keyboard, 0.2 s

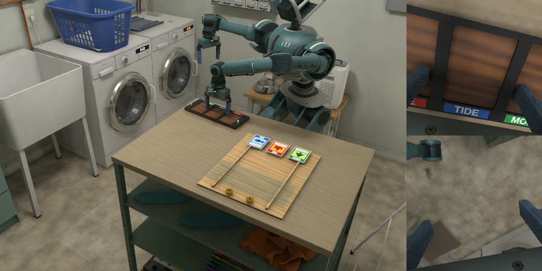R 35 716 1905, 1 100 0, -81 1 -58, 110. L 74 849 1577, 0 100 -1, -79 0 62, 110. Base. Camera 875, 0 53 85, 100 -1 0

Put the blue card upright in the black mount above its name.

L> d1 r16 s2
